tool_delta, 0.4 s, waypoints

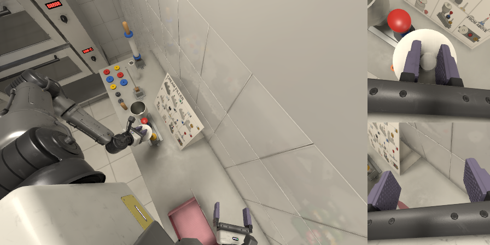R 174 615 -101, 16 35 92, 98 0 -17, 94. L -227 766 249, 41 70 59, 82 0 -57, 24. Base. Head 45 69. Camera 1009, 0 93 36, 100 0 0

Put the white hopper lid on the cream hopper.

R500500500 L608384519520500482476 B500500500 E499500
